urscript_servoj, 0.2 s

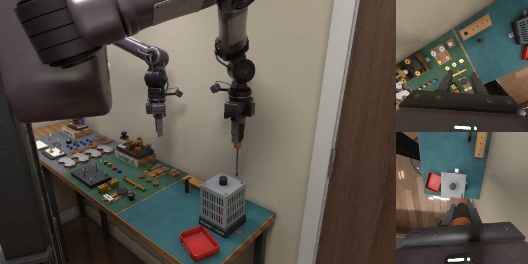R joints 107 -2 -125 79 -57 23 44, 502 28 311, -1 0 -100, 78 63 0, 29. L joints 95 84 -120 125 -68 -15 -57, 316 342 247, 0 0 -100, -9 -100 0, 44. Torso joints 943. Base. Camera 116 -721 647, 30 88 -36, 94 -33 -1
servoj([1.8734, -0.0287, -2.1820, 1.3856, -1.0031, 0.4079, 0.7600]) # right
rq_move(188) # right
servoj([1.6507, 1.4690, -2.1005, 2.1848, -1.1881, -0.2538, -0.9929]) # left
rq_move(154) # left
set_torso([0.943])
set_base([0.000, 0.000, 0.0000])

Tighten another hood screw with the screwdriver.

servoj([1.9246, -0.0864, -2.2367, 1.4142, -0.9200, 0.4450, 0.4255]) # right
rq_move(254) # right
servoj([1.6514, 1.4692, -2.0999, 2.1867, -1.1897, -0.2540, -0.9912]) # left
set_base([0.000, 0.000, -0.0001])
